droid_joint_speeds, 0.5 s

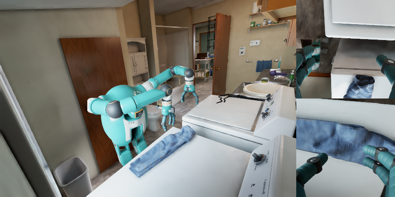R joints 105 25 -68 80 -82 98 153, 439 56 138, 0 0 -100, -25 97 0, 59, tips 0 -39 145, 12 37 146, -12 37 146. L joints 124 105 -105 115 -70 91 39, 346 408 165, -1 1 -100, 99 13 -1, 106, tips 0 62 146, 12 -61 147, -12 -61 147. Torso joints 484. Base. Camera 972 -467 598, -76 56 -34, 62 78 -11

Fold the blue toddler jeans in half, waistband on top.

[0.11, -0.28, -0.04, -0.36, 0.00, -0.03, 0.39, 0.53, 0.000, 0.000, 0.000, 0.000, 0.000, 0.000, 0.000, 0.000, 0.000, 0.00, 0.00, 0.00, 0.00, 0.00, 0.00, 0.00, 0.16, 0.000, 0.000, 0.000, 0.000, 0.000, 0.000, 0.000, 0.000, 0.000, 0.000, 0.000, 0.000, 0.000]
